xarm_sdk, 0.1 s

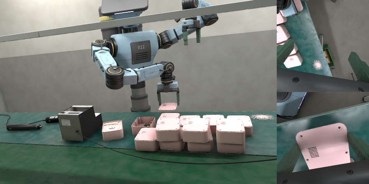R 331 22 68, 0 0 -100, 70 71 0, 94. L 354 198 395, 0 0 -100, -25 97 0, 110. Camera 1369 -677 475, -87 43 -25, 47 88 -11
right.set_servo_cartesian([331.2, 21.8, 68.5, 179.8, 0.0, 135.2])
right.set_gripper_position(729)
left.set_servo_cartesian([353.7, 198.3, 394.8, 179.9, 0.0, -165.6])
left.set_gripper_position(850)

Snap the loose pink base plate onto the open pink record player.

right.set_servo_cartesian([336.1, 10.3, 112.5, 179.8, 0.0, 143.7])
right.set_gripper_position(652)
left.set_servo_cartesian([353.8, 198.0, 394.6, 179.9, 0.0, -165.6])
